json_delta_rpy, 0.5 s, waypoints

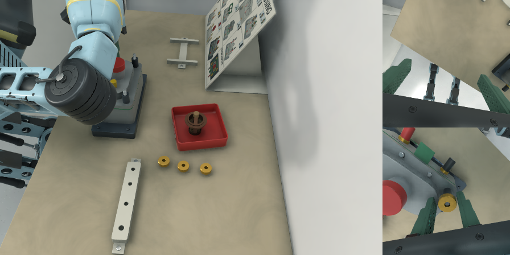R 401 -187 128, 2 -1 -100, -48 88 -1, 34. L 471 82 234, 0 0 -100, 0 -100 0, 110. Base. Camera 337 -944 661, 26 61 -75, 94 -33 5

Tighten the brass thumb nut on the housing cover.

{"right": {"position": {"x": -0.1, "y": 0.2, "z": 0.2}, "rotation": {"roll": 0.8, "pitch": 0.2, "yaw": -44.1}, "grip": 0.00}, "left": {"position": {"x": 0.0, "y": 0.2, "z": 0.0}}, "base": {"forward": 0.3, "left": -0.1, "turn_left": 0.0}}
